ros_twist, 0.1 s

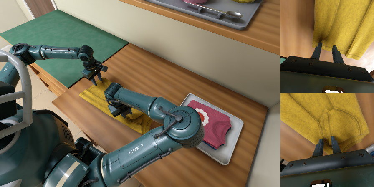R 366 -150 839, 15 -9 -98, 83 -53 17, 26. L 471 127 830, 4 0 -100, -100 7 -4, 34. Base. Camera 94 -387 1492, 51 30 -81, 49 -87 -1

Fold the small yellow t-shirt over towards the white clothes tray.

right_twist: {linear: {x: -0.028, y: 0.019, z: 0.004}, angular: {x: 0.11, y: 0.18, z: -0.01}}
right_gripper: {position: 0.026}
left_twist: {linear: {x: -0.037, y: 0.009, z: -0.003}, angular: {x: 0.00, y: 0.00, z: 0.00}}
left_gripper: {position: 0.034}
cmd_vel: {linear: {x: 0.000, y: 0.000}, angular: {z: 0.00}}
